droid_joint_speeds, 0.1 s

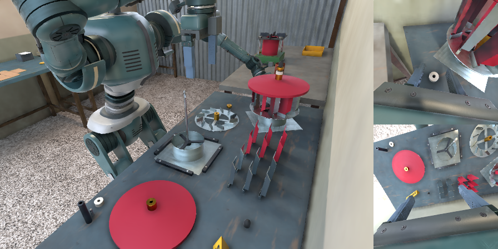R joints 122 31 -94 99 -60 98 -110, 404 -99 391, 0 0 -100, 0 100 0, 110. L joints 56 80 -93 65 -11 37 -99, 478 550 55, 67 -37 -65, -49 -87 -1, 52. Torso joints 406. Base. Camera 663 -596 561, -46 72 -52, 86 51 -6

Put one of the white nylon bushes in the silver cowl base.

[0.00, 0.00, 0.00, 0.00, 0.00, 0.00, 0.00, 0.00, -0.08, -0.03, 0.02, -0.04, 0.10, 0.00, -0.10, 0.52, 0.000, 0.000, 0.000, 0.00]
